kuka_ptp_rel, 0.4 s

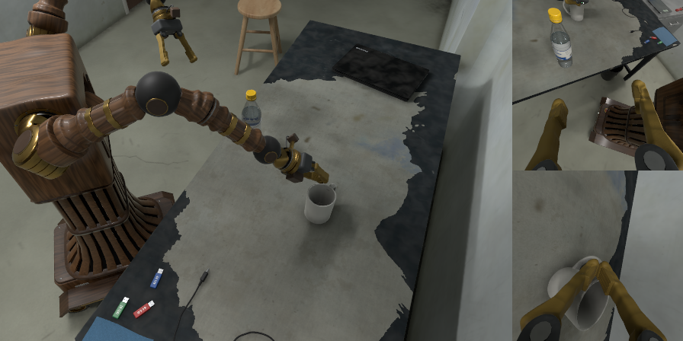R joints 123 10 -10 76 -14 5 131, 701 -407 101, 75 -19 -63, 45 -55 70, 0. L joints 151 35 34 117 1 -32 139, 417 68 249, 10 -73 -67, -81 -45 37, 100. Torso joints 212. Camera 306 -944 914, 22 59 -77, 94 -34 0

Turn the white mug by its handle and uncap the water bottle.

R: PTP_REL {A1 -3.52, A2 -8.10, A3 -7.50, A4 -6.75, A5 3.88, A6 -10.62, A7 3.91}
R: GRIP(38.0)
L: PTP_REL {A1 -0.02, A2 0.08, A3 -0.07, A4 0.16, A5 -0.03, A6 0.12, A7 -0.08}
